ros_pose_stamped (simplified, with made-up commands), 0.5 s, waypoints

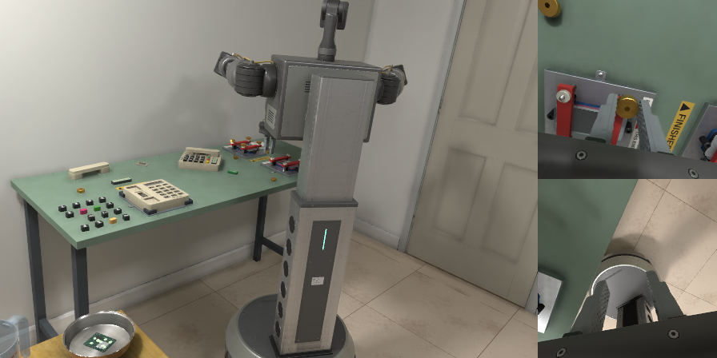R 374 -262 95, 0 0 -100, -34 -94 0, 46. L 448 52 92, 0 1 -100, 86 51 0, 25. Base. Camera -1465 615 692, 90 -27 -35, -25 -96 10
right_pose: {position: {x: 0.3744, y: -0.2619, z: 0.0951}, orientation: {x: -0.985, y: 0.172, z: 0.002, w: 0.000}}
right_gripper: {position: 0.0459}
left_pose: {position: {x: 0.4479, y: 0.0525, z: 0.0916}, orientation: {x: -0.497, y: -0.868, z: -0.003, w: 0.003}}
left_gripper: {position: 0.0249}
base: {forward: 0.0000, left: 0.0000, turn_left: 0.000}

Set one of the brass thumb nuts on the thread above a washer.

right_pose: {position: {x: 0.3743, y: -0.2609, z: 0.0957}, orientation: {x: -0.985, y: 0.172, z: 0.002, w: 0.000}}
left_pose: {position: {x: 0.4549, y: 0.0292, z: 0.0812}, orientation: {x: -0.498, y: -0.867, z: -0.002, w: 0.001}}
left_gripper: {position: 0.0168}
base: {forward: 0.0001, left: 0.0000, turn_left: 0.000}
